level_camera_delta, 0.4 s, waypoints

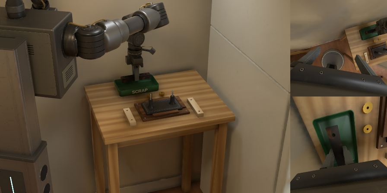R -57 1065 2008, 1 100 -1, 30 -1 -95, 27. L -412 759 1839, 8 94 34, 98 0 -22, 110. Base. Camera 1930, -1 51 86, 100 1 0

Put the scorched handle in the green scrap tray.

R501504499500500500494 L500500500 B500500500
